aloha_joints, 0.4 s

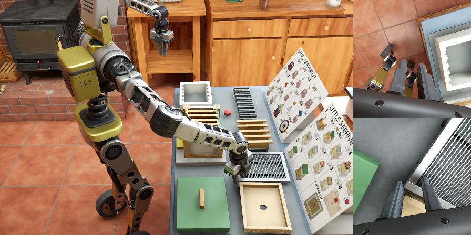R joints 98 92 -130 81 -80 51 -119, 326 -582 852, 15 4 -99, 96 24 15, 29. L joints 116 42 -112 112 -74 79 95, 400 160 1053, 0 0 -100, 50 -86 0, 18. Torso joints 464. Base. Camera -315 -1277 1877, 38 69 -61, 87 -50 -4
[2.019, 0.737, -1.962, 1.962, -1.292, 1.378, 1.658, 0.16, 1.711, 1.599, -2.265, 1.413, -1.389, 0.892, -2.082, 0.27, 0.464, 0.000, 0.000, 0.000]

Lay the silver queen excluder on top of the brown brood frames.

[2.020, 0.740, -1.961, 1.963, -1.291, 1.380, 1.658, 0.16, 1.721, 1.613, -2.243, 1.434, -1.427, 0.926, -2.056, 0.00, 0.463, 0.000, 0.000, 0.000]
